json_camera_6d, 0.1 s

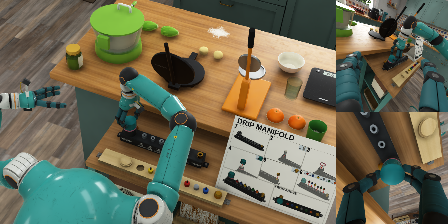R -151 35 2007, -4 70 71, -72 48 -50, 43, tips 0 -30 145, 12 30 146, -12 30 146. L -409 -53 1880, 94 -9 33, 34 41 -85, 126, tips 0 75 145, 12 -74 147, -12 -74 147. Base. Camera 2365, 3 -70 -71
{"right": {"position": [-0.151, 0.035, 2.007], "rotation": [0.693, 0.532, -0.487, -0.720, 0.477, -0.504], "gripper": 0.043, "thumb": [0.000, -0.030, 0.145], "index": [0.012, 0.030, 0.146], "middle": [-0.012, 0.030, 0.146]}, "left": {"position": [-0.409, -0.053, 1.880], "rotation": [0.062, -0.909, -0.412, 0.336, 0.407, -0.849], "gripper": 0.126, "thumb": [0.000, 0.075, 0.145], "index": [0.012, -0.074, 0.147], "middle": [-0.012, -0.074, 0.147]}, "base": [0.000, 0.000, 0.000]}

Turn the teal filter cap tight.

{"right": {"position": [-0.152, 0.035, 2.007], "rotation": [0.291, 0.695, -0.658, -0.956, 0.182, -0.230], "gripper": 0.029, "thumb": [0.000, 0.002, 0.132], "index": [0.012, 0.005, 0.138], "middle": [-0.012, 0.004, 0.138]}, "left": {"position": [-0.409, -0.053, 1.880], "rotation": [0.061, -0.909, -0.412, 0.336, 0.407, -0.849], "gripper": 0.126, "thumb": [0.000, 0.075, 0.145], "index": [0.012, -0.074, 0.147], "middle": [-0.012, -0.074, 0.147]}, "base": [0.000, 0.000, 0.000]}
